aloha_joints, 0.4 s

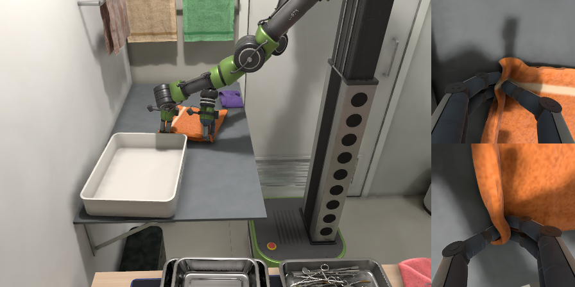R joints -37 15 67 25 -55 132, 466 111 18, -2 -8 -100, -26 -96 8, 1, tips 0 -8 140, 12 10 144, -12 10 143. L joints -7 34 33 49 -70 64, 640 65 17, 14 -11 -98, -18 -98 9, 0, tips 0 6 140, 12 -10 144, -12 -12 144. Torso joints 845. Base. Camera 466 1296 781, -2 -83 -56, -100 3 -1
[-0.118, 0.601, 0.571, 0.855, -1.224, 1.122, 0.00, 0.000, 0.006, 0.140, 0.012, -0.010, 0.144, -0.012, -0.012, 0.144, -0.646, 0.255, 1.172, 0.444, -0.965, 2.310, 0.01, 0.000, -0.008, 0.140, 0.012, 0.010, 0.144, -0.012, 0.010, 0.143, 0.845, 0.000, 0.000, 0.000]

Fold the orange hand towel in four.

[-0.130, 0.619, 0.522, 0.869, -1.198, 1.107, 0.00, 0.000, -0.012, 0.129, 0.012, 0.009, 0.135, -0.012, 0.009, 0.135, -0.636, 0.242, 1.172, 0.449, -0.964, 2.297, 0.00, 0.000, 0.011, 0.130, 0.012, -0.007, 0.136, -0.012, -0.007, 0.135, 0.844, 0.000, 0.000, 0.000]
